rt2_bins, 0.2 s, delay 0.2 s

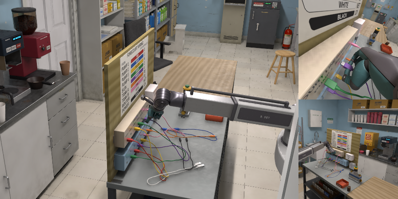R 806 93 180, 38 11 -92, 8 -99 -8, 0, tips 18 35 105, 19 59 103, 7 32 69, -8 29 64, -17 31 56. Base. Camera 367 1699 1028, 24 -89 -40, -96 -27 2

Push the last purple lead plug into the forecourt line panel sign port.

0 131 128 128 134 128 128 255 128 128 128 128 128 128 128 128 128 128 128 128 128 128 128 128 128 128
